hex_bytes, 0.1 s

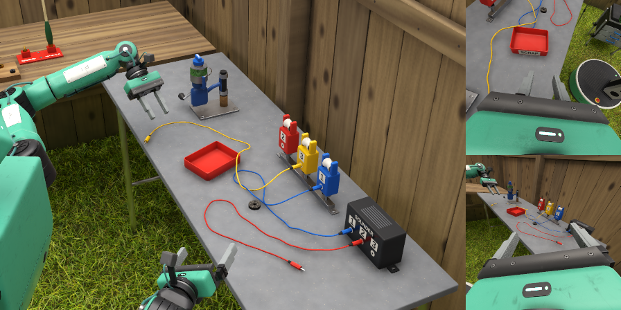R -56 943 995, 34 7 94, 88 -37 -29, 110. L -229 1031 1704, 49 65 -59, -78 2 -63, 40. Base. Camera 1153, 0 57 82, 100 0 0

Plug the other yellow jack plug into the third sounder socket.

80080080080080080000070282E7A0775800877A33800800800
